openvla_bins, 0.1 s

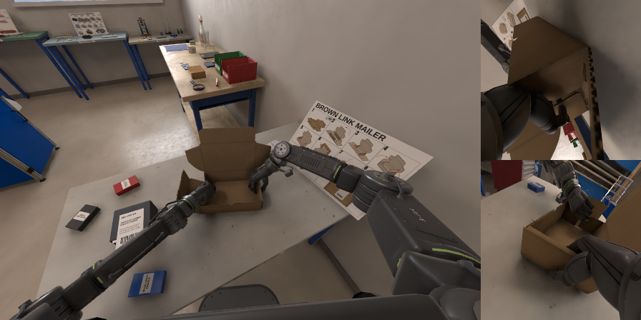R 75 130 672, 1 86 51, -100 5 -7, 10, tips 15 27 104, 18 49 106, 4 51 104, -10 50 101, -25 48 92. L -141 104 665, -16 -44 88, -99 12 -12, 0, tips 15 -32 90, 16 -44 90, 6 -38 53, -9 -36 47, -18 -35 43. Base. Camera 609, 0 -68 -74

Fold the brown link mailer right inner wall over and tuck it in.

127 123 119 135 128 129 55 128 124 128 128 134 128 128 132 128 128 132 128 127 131 128 128 128 128 128 128 128 0 128 128 128 128 128 128 128 128 128 128 128 128 128 128 128 128 128 128
